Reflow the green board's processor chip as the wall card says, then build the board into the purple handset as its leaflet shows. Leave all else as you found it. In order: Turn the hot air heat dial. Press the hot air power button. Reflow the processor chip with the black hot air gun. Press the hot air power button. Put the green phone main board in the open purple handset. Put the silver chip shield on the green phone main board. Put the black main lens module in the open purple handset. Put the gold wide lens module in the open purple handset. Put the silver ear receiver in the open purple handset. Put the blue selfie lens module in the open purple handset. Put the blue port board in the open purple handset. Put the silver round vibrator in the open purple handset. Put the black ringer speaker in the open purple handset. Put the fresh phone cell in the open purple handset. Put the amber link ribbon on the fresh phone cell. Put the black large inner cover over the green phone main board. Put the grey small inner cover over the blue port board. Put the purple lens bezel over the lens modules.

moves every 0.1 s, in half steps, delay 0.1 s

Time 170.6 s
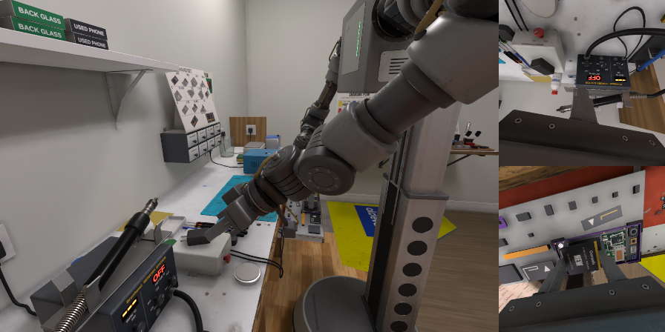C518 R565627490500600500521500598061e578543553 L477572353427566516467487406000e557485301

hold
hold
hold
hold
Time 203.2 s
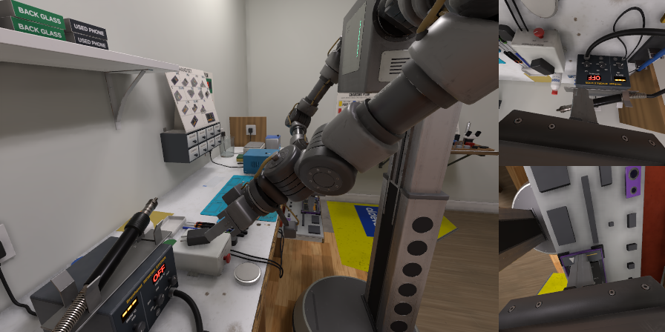C518 R563629480500600500402500522000e557538540 L478572353427566517467487406000e556485301

R500520500
R500512500
R500500500
R500494500
R500488500
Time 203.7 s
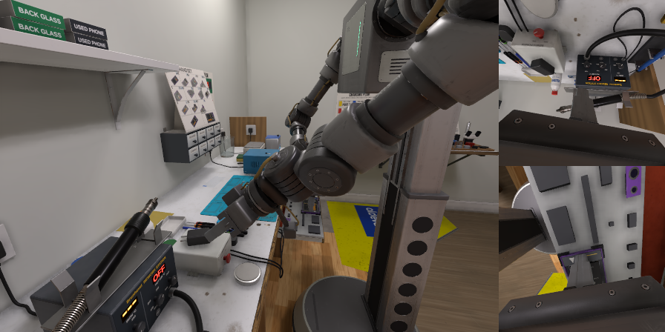C518 R563629480500600500402500522000e557538540 L477573353427566517467487406000e557485301

R500490500
hold
hold
hold
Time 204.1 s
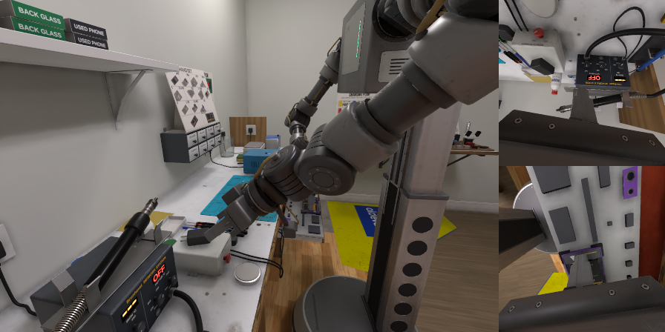C518 R563627480500600500402500522000e556538540 L477572353427566516467487406000e557485301

R494500496500514500540
R489498487500534500540
R481494477500560500540
R475490471500578500536
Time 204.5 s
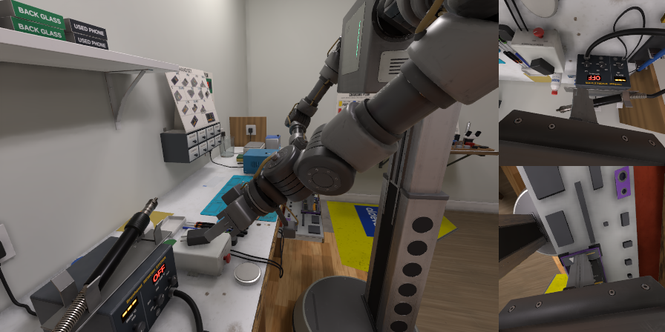C518 R561627478500600500407500537014e558539538 L477572353427566516467487406000e557485301

R469490466500588500500e528522471
R466492463500592500500e528524465
R462498458500594500500
R459502455500594500500
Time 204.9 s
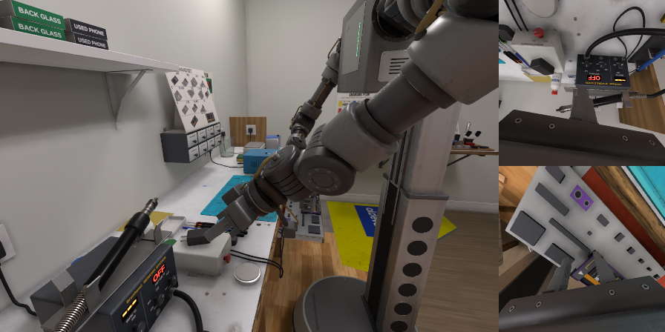C518 R555624471500600500446500584042e563544531 L477572353427566517467487406000e557485301

R456506452500592500500
R458508453501586502500
R466508463501568502500
R477506476501546502500
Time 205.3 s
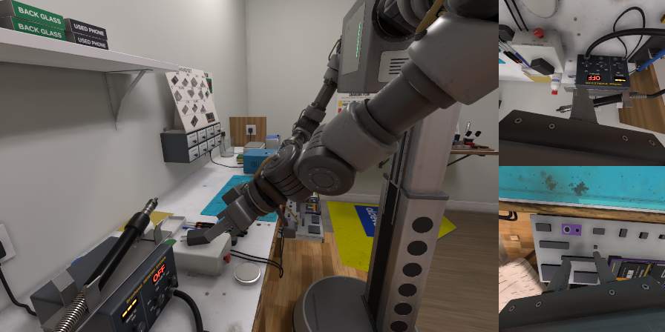C518 R547625461500600500506500600042e565546521 L477572353427566516467487406000e557485301

R488504489500524500500
hold
R500504500
hold
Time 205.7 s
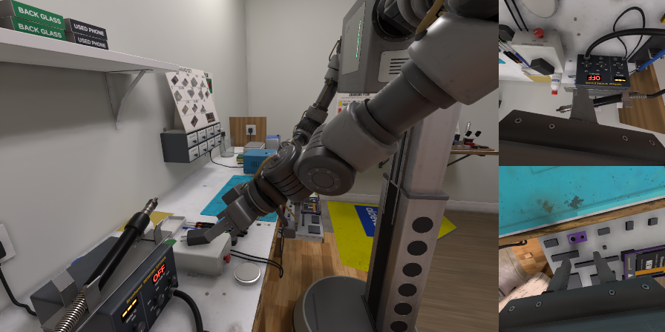C518 R544626459500600500521500598042e566546519 L477572353427566516467487406000e557485301

hold
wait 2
R489502504
R475502507
R467504507
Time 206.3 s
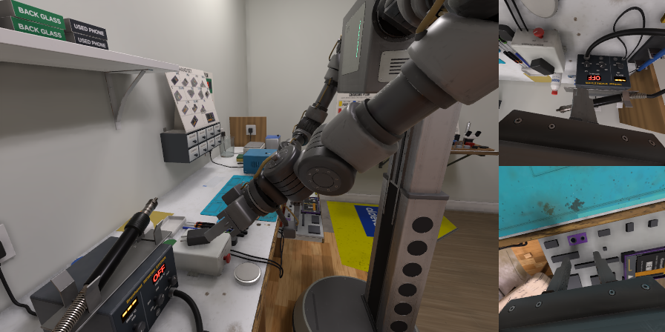C518 R542626460500600500521500598042e564546519 L477572353427566517467487406000e557485301

R468506505
R474512505
R480514505
R485518505501502502500
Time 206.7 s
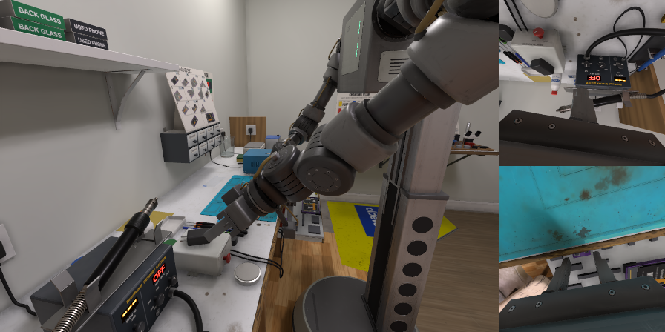C518 R537627461501600500521500598042e561544519 L477572353427566517467487406000e557485301

R491518503
R496516499
R498512501
R500508500
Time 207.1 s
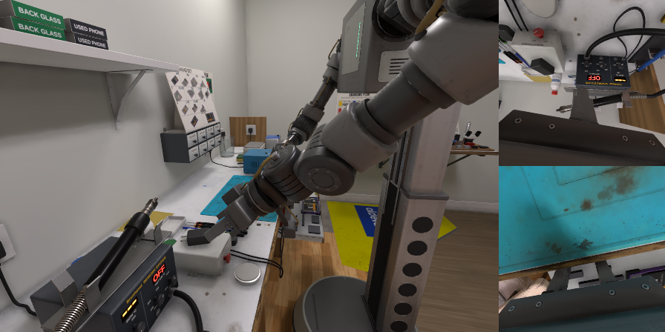C518 R535630461500600500521500598042e560544518 L477572353427566517467487406000e557485301

hold
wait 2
R500502500500500500489
hold
hold
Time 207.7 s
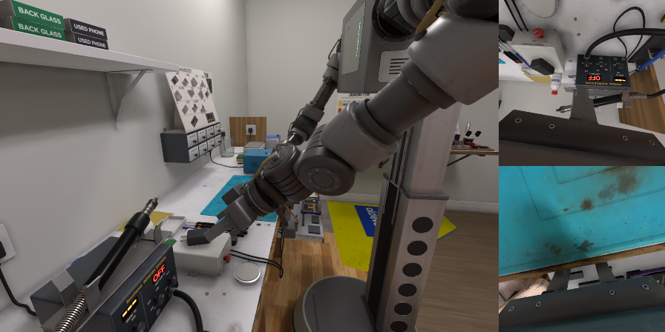C518 R535631461500600500522500598040e560544518 L477572353427566517467487406000e557485301

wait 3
R500502500500500500495
hold
hold
R500492500
R503480503500502500500
R514474523499520498500
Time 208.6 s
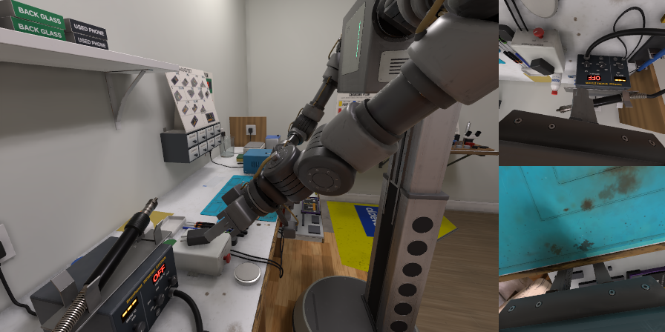C518 R535629461500600500522500598034e560544519 L477572353427566517467487406000e557485301

R530478549499544498500
R545488580500570500500e586532565
R558496600500590500500
R565502609500598500500
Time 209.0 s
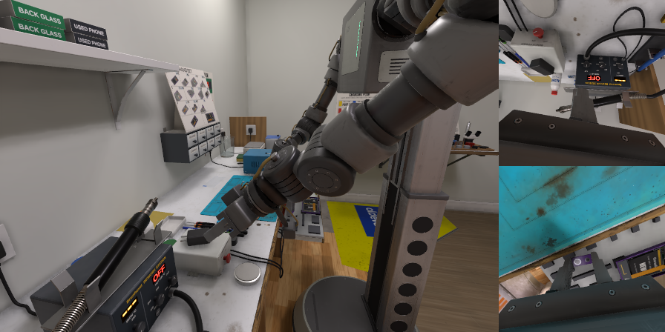C518 R542625472500600499554501584034e576549531 L477573352427566517467487406000e557485301

R566502610502602499500
R565502613502602499500
R564504611502600499500
R562508605503590501500
